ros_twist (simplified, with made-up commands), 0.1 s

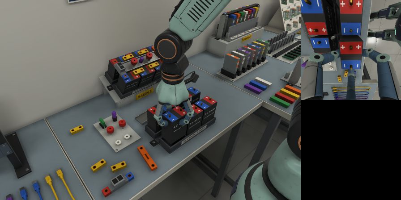R 311 69 123, -1 -3 -100, -83 56 -1, 43, tips 0 -32 145, 28 16 146, -21 13 144. Base. Camera -11 444 584, 59 -52 -62, -67 -74 -1

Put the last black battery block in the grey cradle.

twist: {linear: {x: 0.003, y: 0.001, z: -0.028}, angular: {x: 0.00, y: 0.00, z: 0.00}}
gripper: {position: 0.028}
thumb: {thumb_x: 0.000, thumb_y: 0.000, thumb_z: 0.000}
index: {index_x: 0.000, index_y: 0.000, index_z: 0.000}
middle: {middle_x: 0.000, middle_y: 0.000, middle_z: 0.000}
cmd_vel: {linear: {x: 0.000, y: 0.000}, angular: {z: 0.00}}
